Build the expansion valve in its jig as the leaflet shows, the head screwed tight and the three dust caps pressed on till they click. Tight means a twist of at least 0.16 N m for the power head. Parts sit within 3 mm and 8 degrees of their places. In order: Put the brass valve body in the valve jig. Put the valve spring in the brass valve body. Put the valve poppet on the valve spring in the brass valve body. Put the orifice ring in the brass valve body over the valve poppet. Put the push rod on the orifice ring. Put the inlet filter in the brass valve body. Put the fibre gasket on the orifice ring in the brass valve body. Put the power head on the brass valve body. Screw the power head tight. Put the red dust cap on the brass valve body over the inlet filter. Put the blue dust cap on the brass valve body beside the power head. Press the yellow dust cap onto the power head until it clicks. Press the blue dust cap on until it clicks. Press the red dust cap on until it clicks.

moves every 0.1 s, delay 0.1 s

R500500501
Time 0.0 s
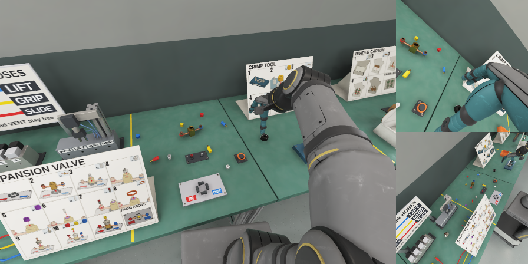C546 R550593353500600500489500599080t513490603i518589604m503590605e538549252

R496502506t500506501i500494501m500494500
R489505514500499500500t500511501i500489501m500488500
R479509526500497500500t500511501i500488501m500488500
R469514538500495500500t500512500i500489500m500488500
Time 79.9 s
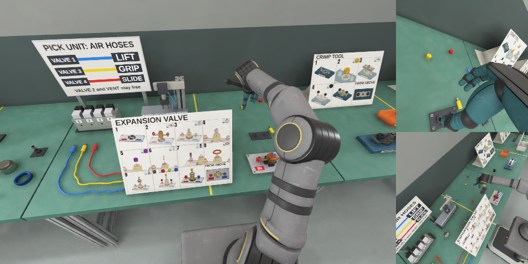C546 R558616405500600500567500574055t513505604i518574605m503573605e554564306

B503571500
B504574499
B504576499
B503577500
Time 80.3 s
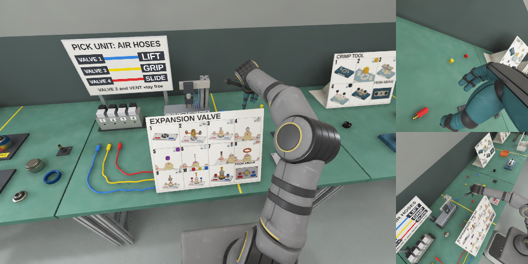C546 R558615405500600500567500574055t513505604i518574605m503573605e558564306

B503577500
B503576500
B504575500
B503574500
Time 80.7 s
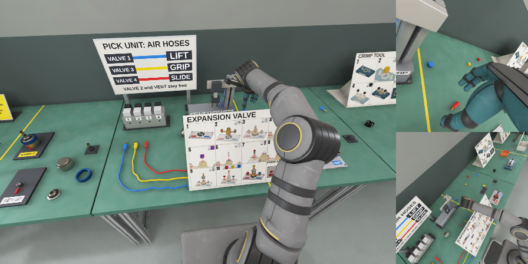C546 R558615405500600500567500574055t513505604i518574605m503573605e555563306

B503572500
B503569500
B503565500
B503561500
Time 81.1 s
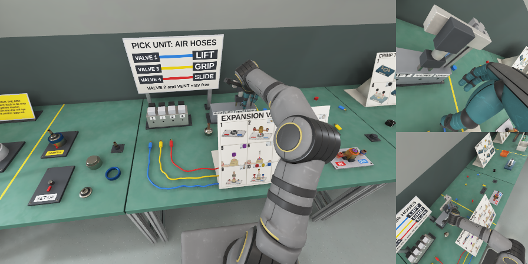C546 R558615405500600500567500574055t513505604i518574605m503573605e558563306

B503557500
B503552500
B502546500
B501540500
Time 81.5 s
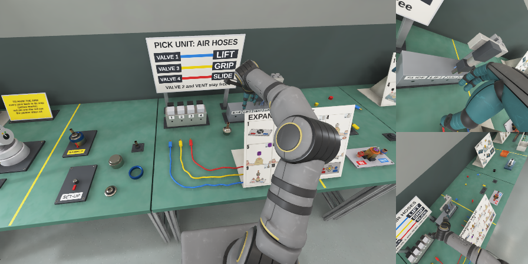C546 R558615405500600500567500574055t513505604i518574605m503573605e555563306

B501533500
B501526500
B501520500
B501513500
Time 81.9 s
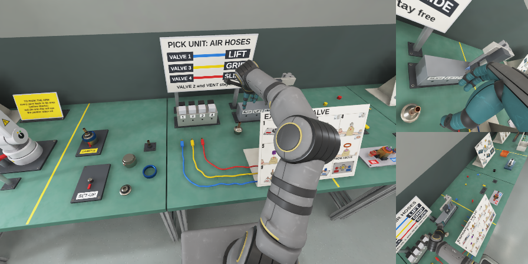C546 R558615405500600500567500574055t513505604i518574605m503573605e555563306

hold
hold
hold
hold
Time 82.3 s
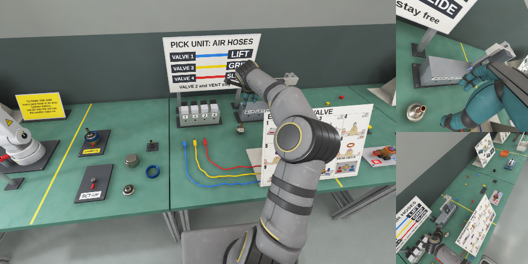C546 R558616405500600500567500574055t513505604i518574605m503573605e554564306

hold
R500513500
R500528499
R500549499
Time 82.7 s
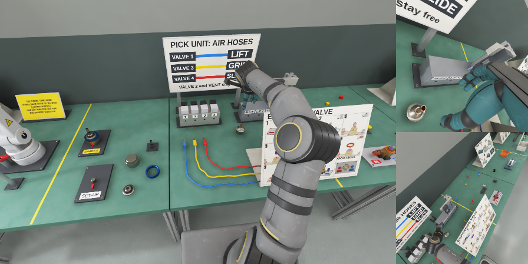C546 R558618405500600500567500574055t513505604i518574605m503573605e555564306

R500561499
R500560499
R500550499
R500532499
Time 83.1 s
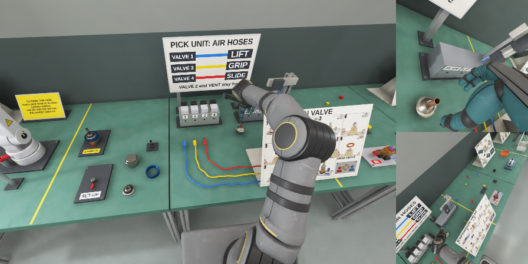C546 R558636404500600500567500574055t513505604i518574605m503573605e555566309

hold
hold
hold
hold
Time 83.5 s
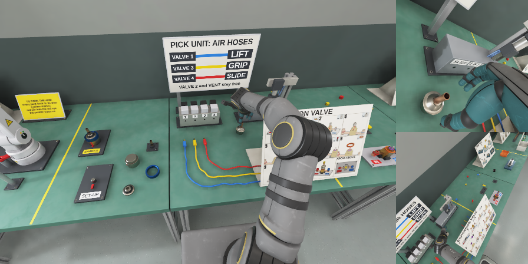C546 R558640404500600500567500574055t513505604i518574605m503573605e555567310

hold
R500499500500503499500
R500498500500507499500
R499498500500513499500
R498498500500518500500e494507509
R498499500500521500500
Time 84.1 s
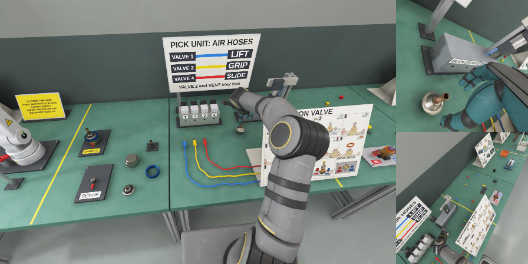C546 R558640404500600500571500570055t513505604i518574605m503573605e554568311

R498500500500521500500
R498501500500518499500
R499502499500514499500
hold
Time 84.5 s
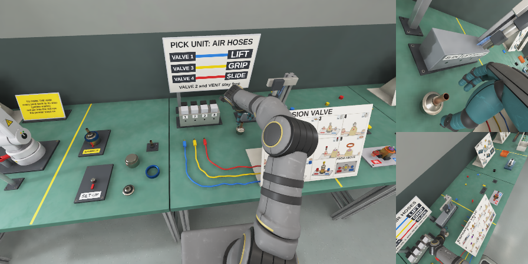C546 R557640404500600500586500551055t513505604i518574605m503573605e551571315

R500501500500504500500
R500500500
hold
hold
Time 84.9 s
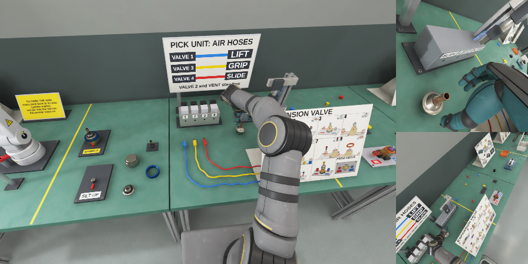C546 R557640404501600500588500547055t513505604i518574605m503573605e550572316

R500505506
R500513511
R500524511500500501500
R500534508
R501539503
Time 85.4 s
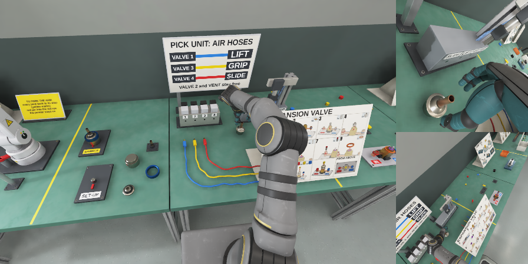C546 R557645407500600500588500547055t513505604i518574605m503573605e550576319

R500541502
R500536500
R500529500
R501518500
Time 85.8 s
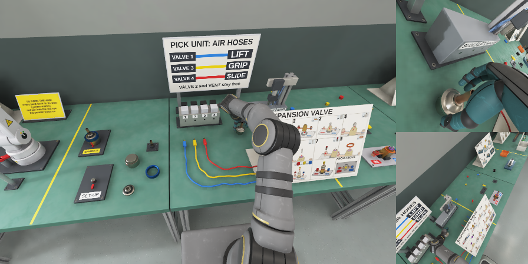C546 R557657407500600500588500547055t513505604i518574605m503573605e550580322

hold
R500503500
Rt500504500i500496500m500497500
Rt500506500i500494500m500495500
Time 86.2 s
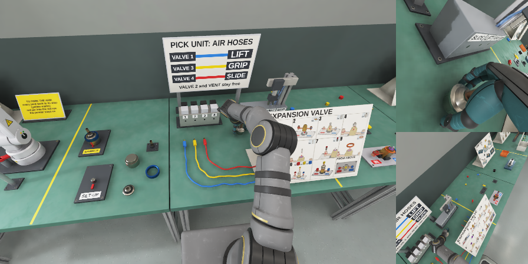C546 R557660407500600500588500547055t513505604i518573605m503573605e549581322

Rt500506500i500494500
Rt500505500i500494500m500495500
Rt500504500i500495500m500495500
Rt500504500i500495500m500495500
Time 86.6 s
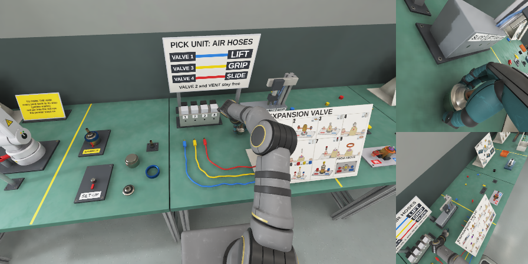C546 R557660407500600500588500547042t513512604i518566605m503567605e549581322

Rt500504500i500495500m500495500
Rt500504500i500496500m500495500
Rt500501500i500496500m500495500
Rt500499500i500501500m500495500
